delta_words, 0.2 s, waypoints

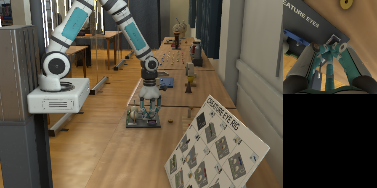R 39 499 1432, 1 100 0, -28 0 -96, 6, tips 0 -12 146, 10 -3 145, 6 8 146, -7 9 145, -9 -3 145. Base. Camera 551, 0 26 96, 100 0 0

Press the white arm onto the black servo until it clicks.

R left 2 down 13 near 1 tipaway 0 close 6t500502499i497502499m497496498r504497499l502502499 B500500500
